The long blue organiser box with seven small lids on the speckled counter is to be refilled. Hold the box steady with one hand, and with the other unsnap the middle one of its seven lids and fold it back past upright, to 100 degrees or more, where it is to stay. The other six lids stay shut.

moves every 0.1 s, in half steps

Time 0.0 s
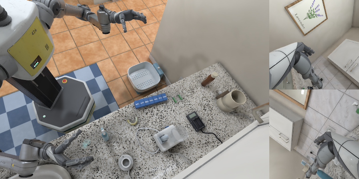C563 R464669269584483552550486415104t509490633i525612635m507613635r489613631e332720267 L514649422545485412417528452104t509510633i525388635m507387635r489387631e422713509

R498502500 L498502500
Ri499500500m500498500
Ri497500500m499479498r500489501
Ri494500500m498453484r499455493
Ri493500499m500442458r499437468 L498500502
Rm501458454r500446443
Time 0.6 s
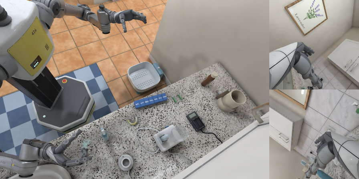C563 R464669268584483552550486414078t509490633i518612634m505556607r488556612e332720267 L514649422545485412417528452104t509510633i525388635m507387635r489387631e422712509

Rm502482467r501475449
Rr501494476
Rm500499493r501499493
Rm500500495r501501497
Rm500500496
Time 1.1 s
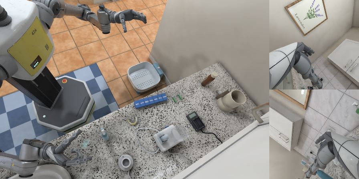C563 R464669268584483552550486414074t509490633i517612634m506547581r489543572e332720267 L514649422545485412417528452104t509510633i525388635m507387635r489387631e422712509

R498500502t500503501i499493502r500501498 L498502500t500499500i500501500m500501500r500501500
R502494504498496500500t501507501i499490502 L502506494502500498500t501495501i500505501m500505500r500505500
R506484506496490498500t502510501i500487501 L505512484506502496500t501492501i500508501m500508500r500508500
R515470513492482499500t502511500i500489500 L512522467512506493500t502490500i500510500m500510500r500510500
R524458520490474501500t501509500i500490500 L519532455517508489500t502490500i500510500m500511500r500511500
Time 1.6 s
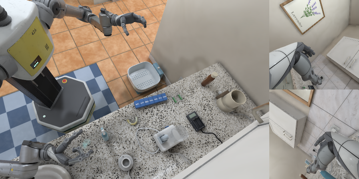C563 R467664271578485561558482421054t511502634i516597636m507547580r489544571e333709256 L516653417542489410417535457086t510500634i525398636m506397635r489397631e425714506

R530452524488472503500t502509500i500491500 L520536448521508488500t502491500i500509500m500511500r500511500
R534450526488472503500t501509500i500496500 L521536450521508488500t500493500i500503500m500503500r500506500
R539448535488472505500t500503500i500497500 L519536453519508487500t500499500i500499500m500501500r500501500
R545446541485472509500t500503500i500498500 L519536455519508487500t500498500i500501500m500502500r500501500
R543450539485476511500t500502500 L519534455521508488500t500494500i500503500m500502500e537490489
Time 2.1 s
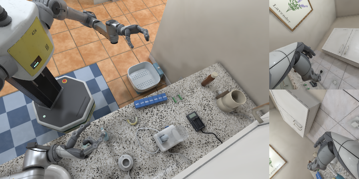C563 R478650281559497581578478442042t512510634i516589636m507547580r489544571e346655231 L522663402535502406419552471073t511493634i525404636m506405635r489404631e432718499

R539458537487482513500 L517534457521508488500t501480499i499511500m500506500e537486491
R535468536489486513500 L515534455521508486500t500501500i500499500m500501500e537490487
R532476534489490513500t500499500i500499500 L515532455521510486500t499503500i500500499m500501500e537492485
R532482534491494513500t500507499i501490499m500500498r500500499 L515532459519510489500t498510500r500501500e537490485
R530486534491498513500t500499500i500500499m501500500r500500501 L515532461519508489500i501500500m500499500e535490485
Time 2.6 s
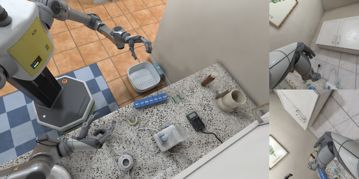C563 R487643290550510586586483452035t513514634i517583635m507547579r489544571e360634230 L527672389529516406425565488067t512490634i525407635m506407635r489406631e441718493

R526492532491500513500t500501500i500499500m500500501r500500501 L515532461521508486500i500499500
R524494532491500511500i500506500m500500501r500500501 L513532461521510486500
R524498532493502511500 L513530463519510489500t500501500
R527502534493504513500i500502500 L513528463519508489500
R533506542491506517500 L512528465519508487500
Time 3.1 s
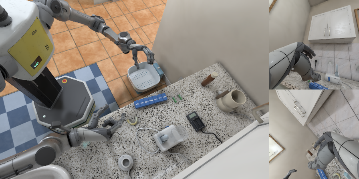C563 R495642298549521585587490452038t512513634i517588635m507547580r489544572e370621233 L531681378524531408433574507069t512492634i525406635m506406635r489406631e449716488

R540510549489510521500 L512528465519508487500
R546520557488514525500e583432532 L514528467519508487500
R548530561486518527500e593442537 L512528467521510486500
R544540559486524525500e595458537 L512526469519510487500
R540546555486526525500 L510526469519508487500
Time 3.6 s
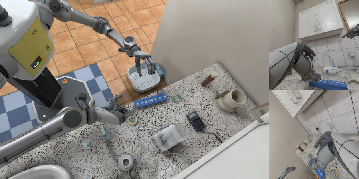C563 R508650311555541573579503439038t512513634i517588635m507547580r489544572e392607240 L534689369521544413445579527069t512492634i525406635m506406635r489406631e457714482

R536552554488526523500 L510526469519508487500
R532558550487528521500 L510524469519510489500
R529566548487528519500 L510524469519510489500
R527572546487528519500e607500567 L510524473519508487500e533478480
R523582546489530517500e610508574 L508524473519508487500e530480478
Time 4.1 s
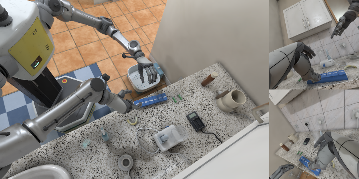C563 R518668323561559552559509420038t512513634i517588635m507547580r489544572e419605254 L538696360520557420458579545069t512492634i525406635m506406635r489406631e465709477

R519590545489532515500 L508522473519510487500
R513598539487530513500 L508520475519510485500
R509602535487526511500 L506520475519510487500
R502604530488524507500e580554575 L506518475519510487500
R496602524490522503500e569560571 L506518477519510487500
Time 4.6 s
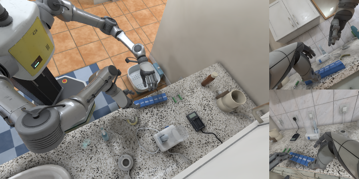C563 R521695331566570528537503407038t512513634i517588635m507547580r489544572e444615274 L540702354521568429473574562069t512492634i525406635m506406635r489406631e472704472

R493580519492514501500 L505514484513506489500
R493552511494508498500 L501508490510504493500
R492526505 L500504494
R496508500500502500500
L496500498
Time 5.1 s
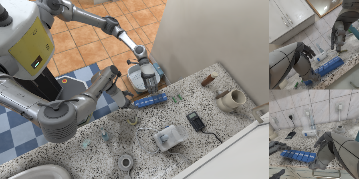C563 R520704332567570522531500405038t512513634i517588635m507547580r489544572e452623282 L541704352522571433478571567069t512492634i525406635m506406635r489406631e475701470

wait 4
R496502498 L496500498
hold
hold
hold
R504508496 L500504494
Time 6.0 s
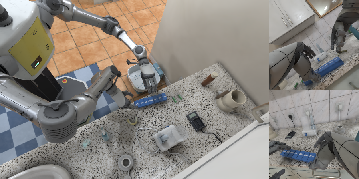C563 R520705332567571522531500405038t512513634i517588635m507547580r489544572e452623282 L541704352522571433478571567069t512492634i525406635m506406635r489406631e475701470

R512518493 L501508490
R518534495 L505514484
R520546497 L509516479500500498500
R516546497 L509516479
R508538499 L507514481
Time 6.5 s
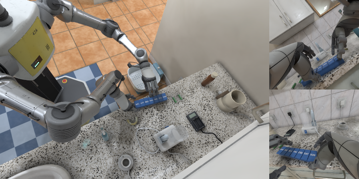C563 R525714331567571522531500405038t512513634i517588635m507547580r489544572e454631283 L543708348522571433478571567069t512492634i525406635m506406635r489406631e475703464

R502526502 L503508488
R500518500 L500504494
hold
L498502498
hold
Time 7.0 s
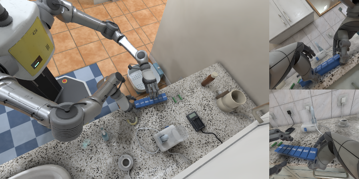C563 R526718331567571522531500405038t512513634i517588635m507547580r489544572e455634284 L544709346522571433478571567069t512492634i525406635m506406635r489406631e475704462

hold
Ri500498500 L498502498
R500500500t501503500i500495500 L500504498
L500506496
Ri500495500 L500506494
R498500498t500502500i499495500 L501506492
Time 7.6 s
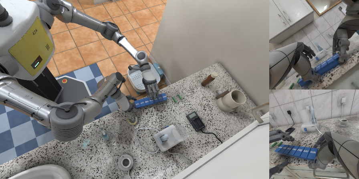C563 R526718331567571522531500405033t513516634i517583635m507547580r489544572e455634284 L544710345522571433478571567069t512492634i525406635m506406635r489406631e475704461

L501506490
Rt501502500i500496500 L499504490
Rt500503500i500495500 L499504492500498500500
Rt500504500 L501504492
Rt501504500i500495500 L500502494
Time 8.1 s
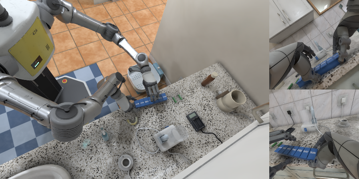C563 R526718331567571522531500405027t513519634i516577635m507547580r489544572e455634284 L545711343523570433478571567069t512492634i525406635m506406635r489406631e476705458

Rt501505500i500499500 L500500496
Rt500507499i501493499m500500499r500500499
Rt501514498i502486497m500500497r500500497 L498502498
Rt501519496i503479494m500500496
Rt501518496r500500497
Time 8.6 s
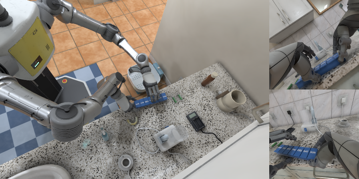C563 R526718331567571522531500405023t514522634i517575635m507547577r489544569e455634284 L545711342523571433478571567069t512492634i525406635m506406635r489406631e476705458

Rt501520495i502478494m500500497r500500497
Rt501520495i502479494m500500497r500500497 L498500498
Rt501520495m500500497r500500497 L498500494
Rt501514498i503485497m500500497r500501497 L499498488
Rt500508499i502490498m500500497r500501497 L501498488
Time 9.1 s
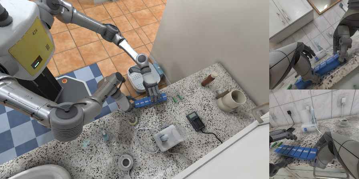C563 R526718331567571522531500405023t514522634i516575635m507547573r489544565e455634284 L546711341523571433478571567069t512492634i525406635m506406635r489406631e476705457

Rt500508499m500500497r500501497 L501498488
Rt500509499m500500497r500501497 L499494492
Rt500510499m500501497 L500490496
Rt500510499r500501498 L498484500496498500500
Rt500510499m500501499r500501499 L498480500492500499500
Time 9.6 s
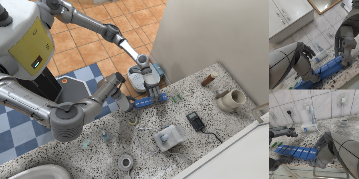C563 R526718331567571522531500405024t514521634i516575635m507548568r489546561e455634284 L546709339523570432477572566070t512493634i525406635m506406635r489406631e477704456

Rt500510498 L498478498490500497500t500499500
Rt500510498 L499476492488500495500
Rt500510498 L503474486488500495500
Rt500509499 L505476480488500495500
Rt500509499 L506478475490500497500
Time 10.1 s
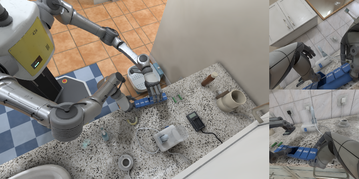C563 R526718331567571522531500405024t514521634i516575635m507548568r489546560e455634284 L547701336525561425480579558070t512492634i525406635m506406635r489406631e475708450

Rt500510499 L506482473490498497500
Rt500510498 L506486472492498497500
Rt500510498 L506492473
Rt500510498 L506496477498500498500
Rt500510499 L505498482
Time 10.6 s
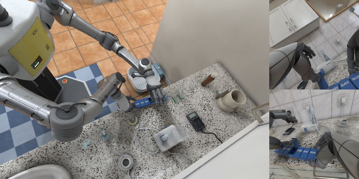C563 R526718331567571522531500405024t514521634i516575635m507548568r489546560e455634284 L550698329526556422482583553070t512492634i525406635m506406635r489406631e475709441

Rt500510499 L499498492
Rt500510499 L496498504
Rt500510499 L493494517
Rt500510498 L490490523
Rt500510498 L491494517
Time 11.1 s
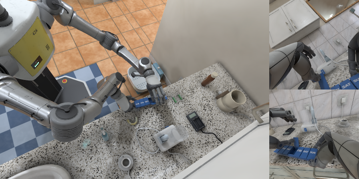C563 R526718331567571522531500405024t514521634i516575635m507548568r489546560e455634284 L549696331527556422482583553070t512492634i525406635m506406635r489406631e475709443

Rt500510498
Rt500510499 L498500500
Rt500510499
Rt500510499
Rt500510498
Rt500510498
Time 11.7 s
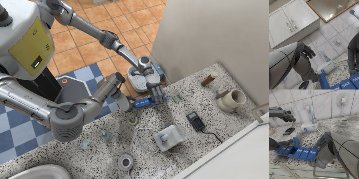C563 R526718331567571522531500405024t514521634i516575635m507548568r489546560e455634284 L549696331527556421482583553070t512492634i525406635m506406635r489406631e475709444

Rt500510498 L498500502
Rt500510499
Rt500510499
Rt500510499
Rt500510498
Rt500505499i500495499 L496500502
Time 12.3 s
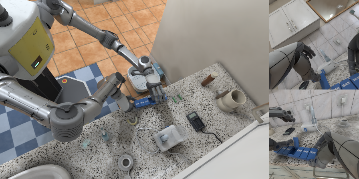C563 R526718331567571522531500405024t514521634i516575635m507548568r489546560e455634284 L549696332527556421482583553070t512492634i525406635m506406635r489406631e475709444

Rt500500499i500499500 L496500506502500500500
Rt500499500i500501500 L495498514504500502500
L494494523504500502500
Rt500499501i500501500 L492492527506500502500
Rt500499500i500501500 L492492529506500502500e510478533
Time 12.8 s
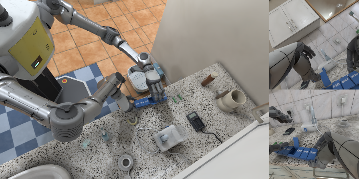C563 R526718331567571522531500405028t513519634i516577636m507548568r489546560e455634284 L548695337526560424480580556070t512492634i525406635m506406635r489406631e476706451

R496500500t499495500i500505500m500500501 L490492529506502502500e510478531
R494500498t499493500i500510500m500499506r500498505 L490492529506502504500e512476533
R490494497t499491500i500512500r500499506 L490490527506500504500e512472533
R482488495t498491500i500512500m500500507r500499507 L490490525508500501500e512470531
R476476496t498490500i500511500m500500506r500499506 L490490527508502501500e510470531
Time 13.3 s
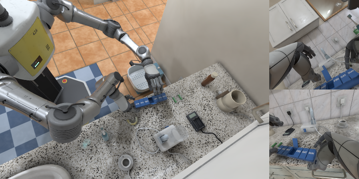C563 R523716331567571522531500405045t512508634i516591636m507547575r489545567e454632283 L546692345525565428479576561070t512492634i525406635m506406635r489406631e478700462

R474462498i500509500m500500505r500499505 L490490527506502504500e510468531
R470448504m500500504r500499503 L490488527506500504500
R469436512t500500499 L490488527506500502500
R471436520 L490490523506502502500
R477440522 L491492521506502502500
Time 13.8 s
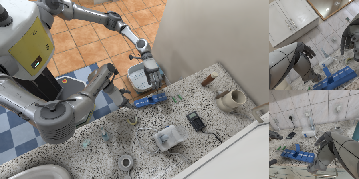C563 R516700334567570522531500405053t511504634i516598636m507547580r489543571e451622281 L543690352523569432478572566070t512492634i525406635m506406635r489406631e480692471

R483454519e493458509 L493494515
R487472513 L497496508502500500500
R493488509 L496498504
R498496502500498500500
hold
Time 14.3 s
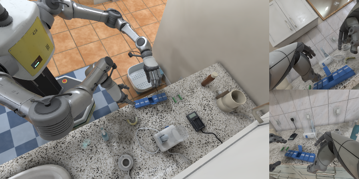C563 R514694336567571523532500405053t511503633i516598636m507547580r489543571e450616283 L543689354523570433478571567070t512492634i525406635m506406635r489406631e480689474

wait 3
L498500498
hold
hold
L496500498
hold
hold
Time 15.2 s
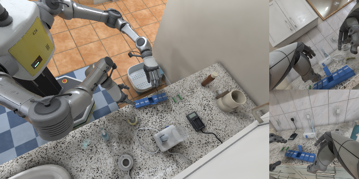C563 R514694336567571523532500405053t511503633i516598636m507547580r489543571e450616282 L543689354522570433478571567070t512492634i525406635m506406635r489406631e480689474

hold
hold
hold
hold
hold
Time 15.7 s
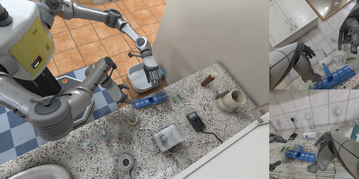C563 R514694336567571523532500405053t511503633i516598636m507547580r489543571e450616282 L543689354522570433478571567070t512492634i525406635m506406635r489406631e480689474

done
